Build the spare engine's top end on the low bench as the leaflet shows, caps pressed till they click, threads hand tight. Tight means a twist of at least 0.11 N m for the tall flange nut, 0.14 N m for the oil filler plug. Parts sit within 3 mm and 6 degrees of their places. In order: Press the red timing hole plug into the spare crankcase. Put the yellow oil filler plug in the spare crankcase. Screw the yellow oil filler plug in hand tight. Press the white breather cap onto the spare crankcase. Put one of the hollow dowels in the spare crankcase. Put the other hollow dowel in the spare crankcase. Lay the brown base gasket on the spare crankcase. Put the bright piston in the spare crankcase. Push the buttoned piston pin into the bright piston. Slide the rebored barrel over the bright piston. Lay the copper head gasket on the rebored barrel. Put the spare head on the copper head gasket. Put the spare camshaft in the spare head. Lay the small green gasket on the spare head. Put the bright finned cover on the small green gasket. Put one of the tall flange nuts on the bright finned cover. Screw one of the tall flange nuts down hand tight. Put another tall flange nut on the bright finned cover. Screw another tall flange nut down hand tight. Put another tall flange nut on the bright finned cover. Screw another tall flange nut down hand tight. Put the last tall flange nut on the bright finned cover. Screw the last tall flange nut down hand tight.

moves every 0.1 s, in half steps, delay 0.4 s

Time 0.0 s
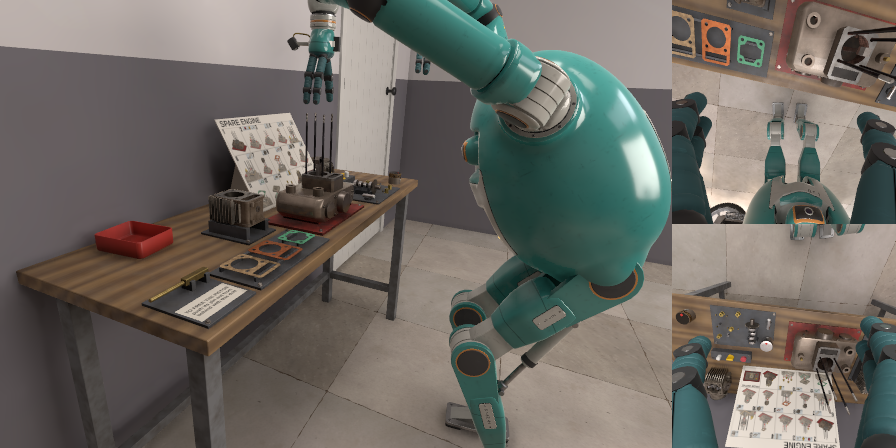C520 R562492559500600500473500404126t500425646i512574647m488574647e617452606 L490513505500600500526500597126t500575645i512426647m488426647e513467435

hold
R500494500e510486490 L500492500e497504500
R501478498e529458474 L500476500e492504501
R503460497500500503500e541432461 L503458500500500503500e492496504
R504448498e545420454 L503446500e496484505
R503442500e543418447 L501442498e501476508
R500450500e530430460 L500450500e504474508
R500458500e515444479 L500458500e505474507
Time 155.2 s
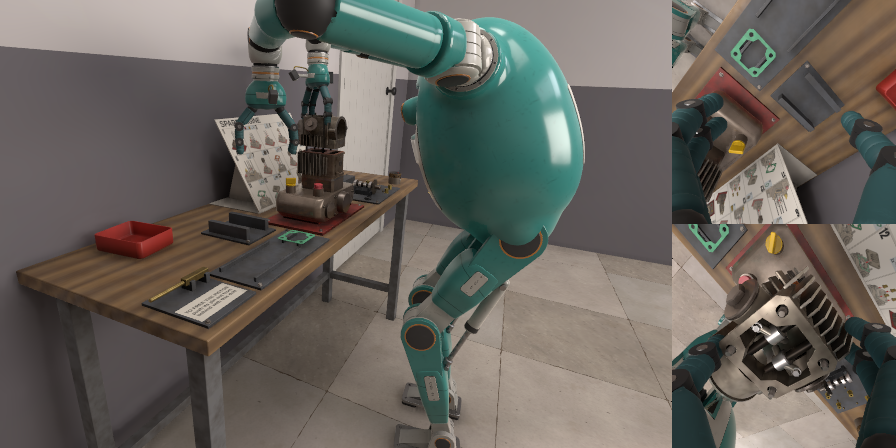C520 R488530545503599489451511586101t500441647i512560647m488557647e523472616 L461541485500600500405500469103t500561646i512440647m488440647e488476416

hold
hold
hold
R501500498t500527500i500473501m500480501
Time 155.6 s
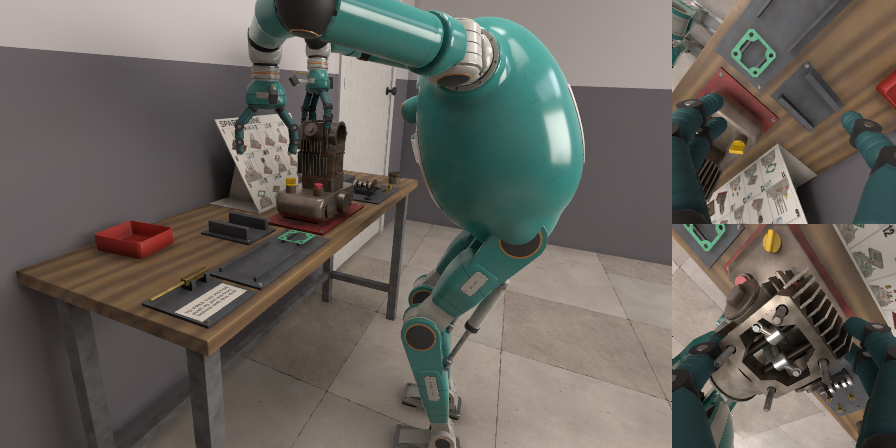C520 R488534545503599489451511586101t500441647i512560647m488557647e523474617 L461541485500600500405500469103t500561646i512440647m488440647e488476416

Rt500523501i500478502m500484501
Rt500508503i500489504m500494503
Rt500497502i500505502m500508501
Rt500485499i500511500m500514500
Ri500508499m500513498
Ri500508498m500509498
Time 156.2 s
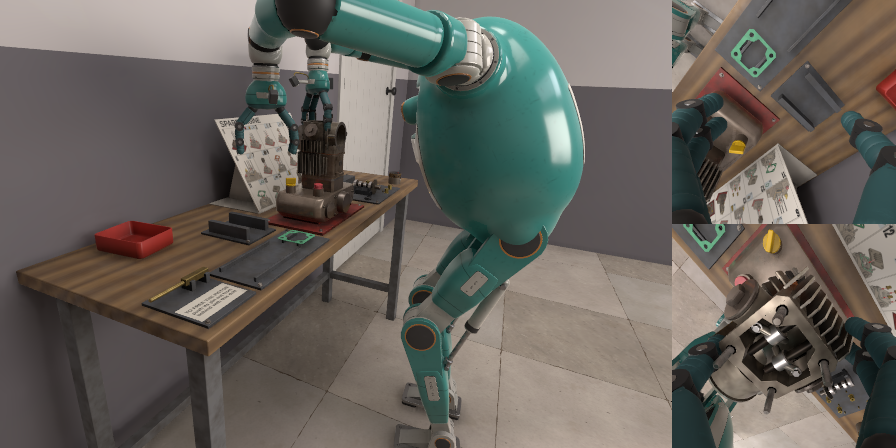C520 R488534545503599489451511586101t500441647i512561647m488558647e523474617 L461541485500600500405500469103t500561646i512440647m488440647e488476416

Rt500495499
hold
R500496500t500499500
R500474500
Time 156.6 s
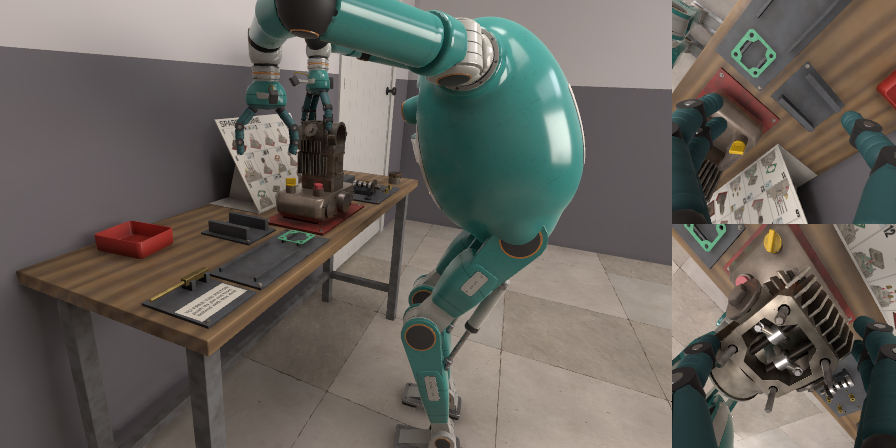C520 R488534545503599489451511586126t500428646i512570648m488571647e523474616 L461541485500600500405500469103t500561646i512440647m488440647e488476416

R499450502
R500432500
R502426501
R500432500
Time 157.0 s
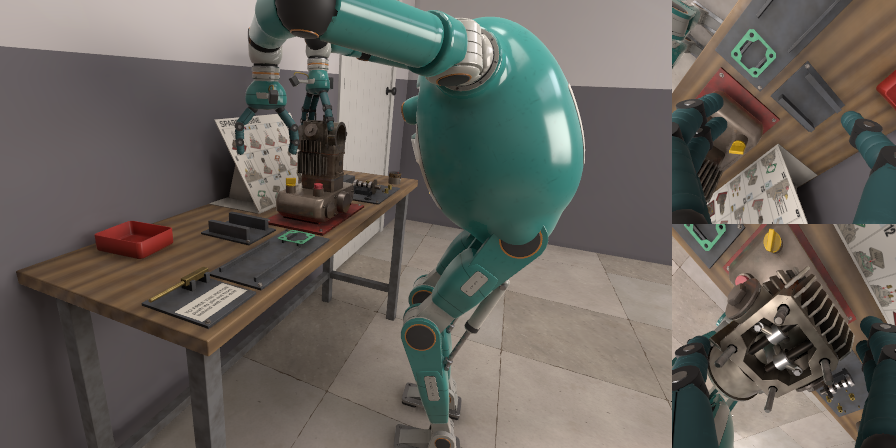C520 R488532545503599489451511586126t500424646i512574647m488574647e523473616 L461541485500600500405500469103t500561646i512440647m488440647e488476416

R500446500e507468495
R500470500
R500488500
hold
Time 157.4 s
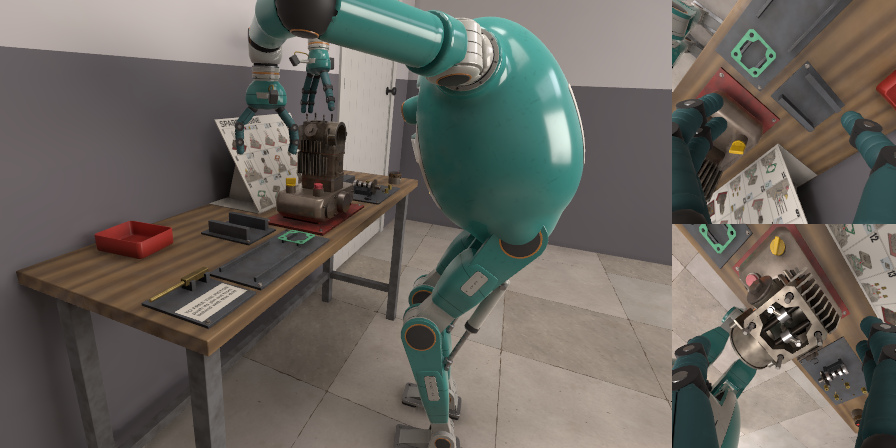C520 R488517545503599489451511586126t500424646i512574647m488574647e524466615 L461541485500600500405500469103t500561646i512440647m488440647e488476416

hold
B499501500
B493504497
B482510491
B469517485
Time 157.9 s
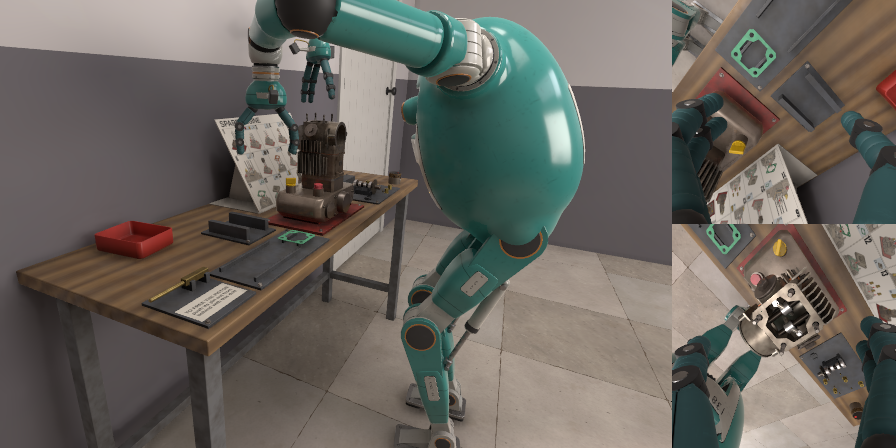C520 R488513545503599489451511586126t500424646i512574647m488574647e525464615 L461541485500600500405500469103t500561646i512440647m488440647e488476416

B458523480
B451527477
B448529475
B449529475
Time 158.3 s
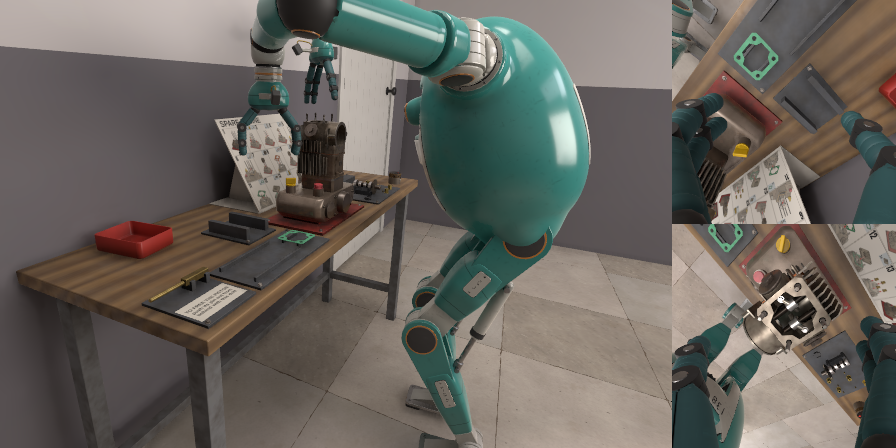C520 R492514543503599489452512587126t500424646i512574647m488574647e528464613 L464542484500600499404500471103t500561646i512440647m488440647e489476414

B454527478
B461522482
B472515487
B485508493
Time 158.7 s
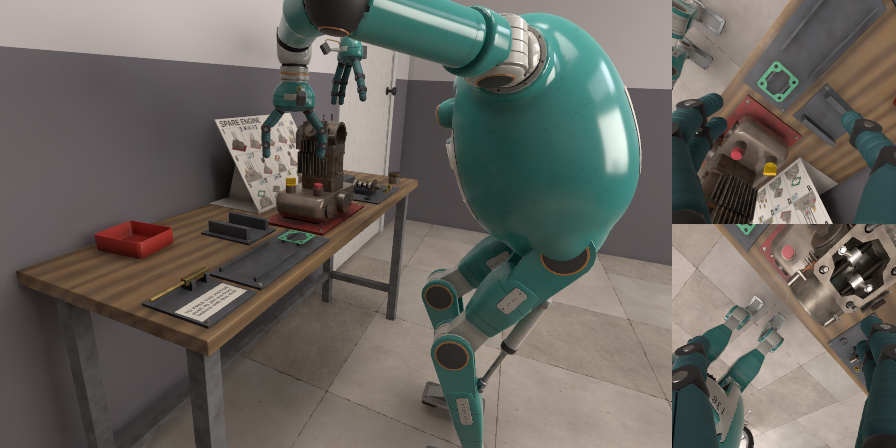C520 R514513530502599489459511591126t500424646i512574647m488574647e557464596 L481541473500600500402500478103t500561646i512440647m488440647e501476401

hold
R495502506
hold
hold
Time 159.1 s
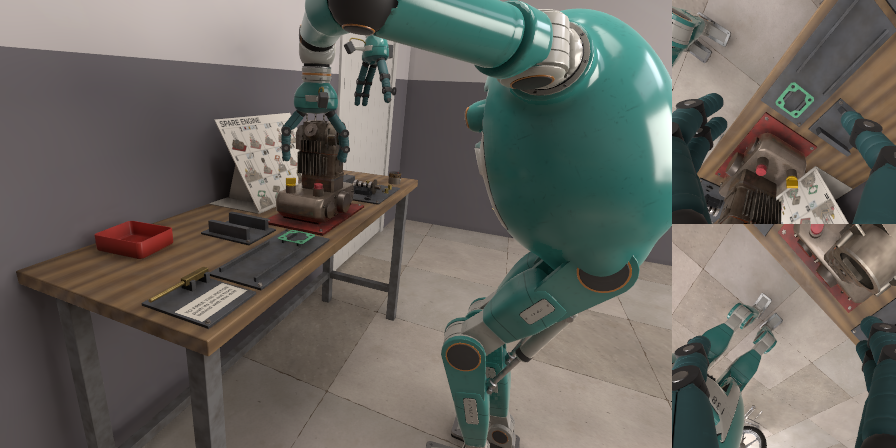C520 R526513521501599489463511592126t500424646i512574647m488574647e571463587 L490541466499600500402499482103t500561646i512440647m488440647e507476394

hold
hold
hold
R512520533490496510500t500505500i500496500m500496500 L507488529506510499500
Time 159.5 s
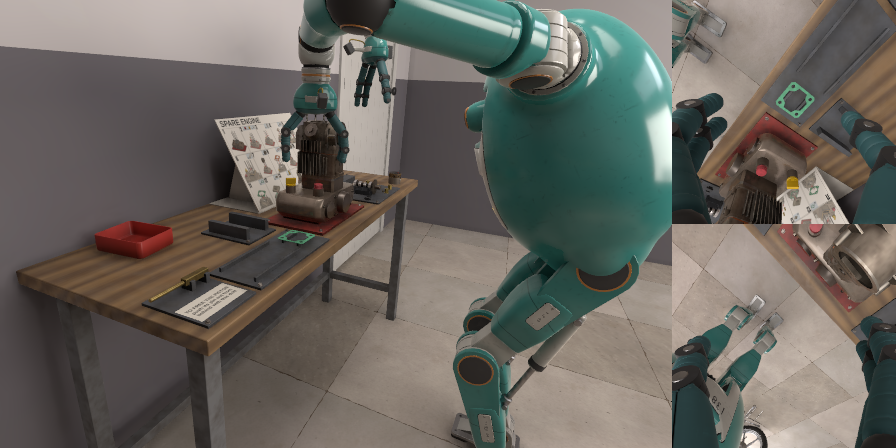C520 R525513523502599489463511592126t500424646i512574647m488574647e570463587 L489541467500600500402500482103t500561646i512440647m488440647e507476395

R528542567476494520500t500512500i500488500m500488500 L518474558513522497500
R540560600466498529500m500488500 L526464583515530497500
R542566614461506538500t500509499i500490499m500489499 L529460595520534498500
R542570614463512542500t500507499i500490499m500489499e701546588 L529458598521536499500
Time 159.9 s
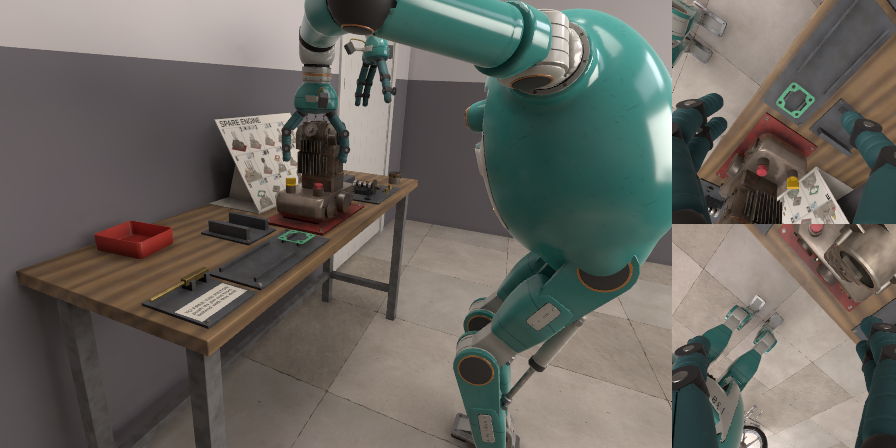C520 R525514524499599486462513592126t500426646i512573647m488573647e573465590 L490540469500600501401500485103t500561646i512440647m488440647e506476395

R543572606472516541500t500506500i500489500m500489500 L528460592521534499500e484496554
R541576602480518543500t500506500i500488500m500487500 L526466580518528499500e488496547
R538580600489518545500t500507500i500487500m500487500 L519474562514522501500e491498539
R536584599498518547500t500508500i500488500m500488500 L510484536510514500500
